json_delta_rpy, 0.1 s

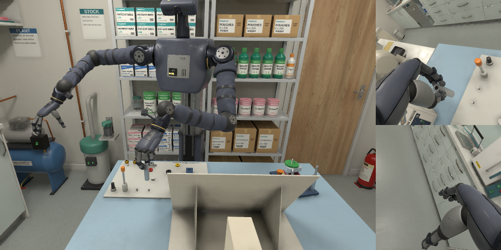R 475 -541 185, 0 0 -100, 91 -42 0, 96, tips 15 -12 123, 21 106 124, 4 106 125, -13 107 122, -28 104 102. L 572 43 162, 1 -1 -100, -96 29 -1, 9, tips 15 -35 124, 24 -56 125, 6 -61 125, -10 -43 56, -22 -42 51. Base. Camera 1217 436 615, -88 -30 -37, -33 94 1

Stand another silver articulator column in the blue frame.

{"left": {"position": {"x": 3.5, "y": 22.4, "z": 6.8}, "rotation": {"roll": 0.2, "pitch": -0.2, "yaw": 3.6}, "grip": 0.00}}
